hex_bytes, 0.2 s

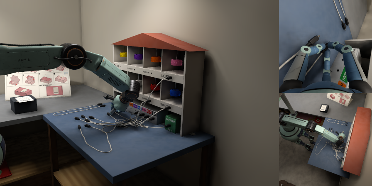R -141 438 1326, -44 64 63, 52 -39 76, 10, tips 0 -9 146, 13 8 147, -8 12 145. Base. Camera 454, 0 24 97, 100 -1 0

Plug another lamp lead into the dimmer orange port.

8268107DF7F67FB809FFF800800800800800800800800800800800800
